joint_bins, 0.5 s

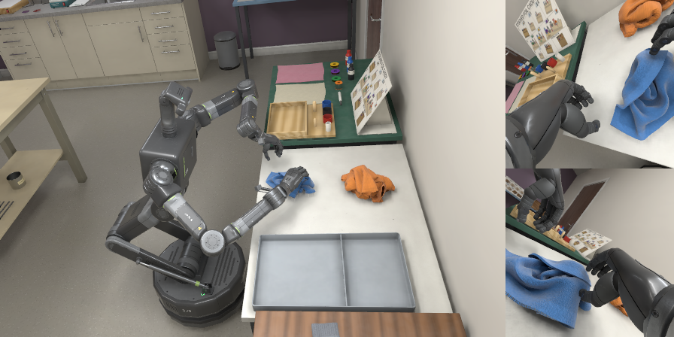R joints 62 30 -54 91 100 -28 -43, 591 27 72, 30 64 -71, 30 64 70, 40, tips 15 19 124, 21 75 125, 4 74 125, -12 75 122, -28 77 109. L joints 112 41 -96 126 65 -104 116, 464 171 94, 0 0 -100, -82 -57 0, 38, tips 15 -20 124, 21 -73 126, 4 -73 125, -12 -74 122, -27 -76 109. Torso joints 169. Base. Camera 801 -1432 1305, -21 76 -61, 98 17 -13

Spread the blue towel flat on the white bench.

132 120 125 122 123 130 132 107 128 128 128 128 128 128 128 128 128 128 128 128 128 128 128 128 128 128 128 128 128 128 100 128 128 128 128 128 128 128 128 128 128 128 128 128 128 128 128 128 128 128
